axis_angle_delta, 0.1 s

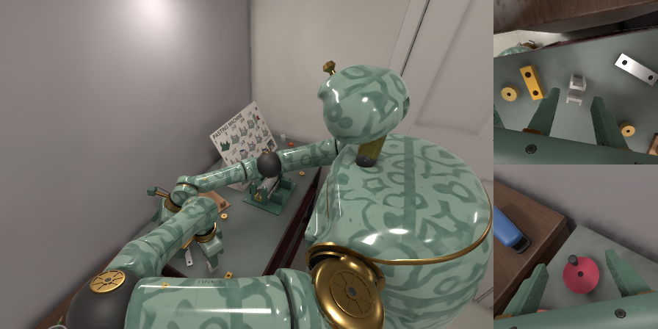R 676 147 855, 51 49 -71, 68 -73 -1, 73. L 425 151 865, 0 0 -100, 91 -42 0, 41. Base. Camera 125 425 1514, 40 -69 -61, -88 -48 -3

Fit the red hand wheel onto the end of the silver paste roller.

right position: 0.0 -0.1 -0.2; rotation: -0.03 -0.98 -0.21 0.2
left position: 0.0 0.0 0.0
base: 0.0 0.0 0.0
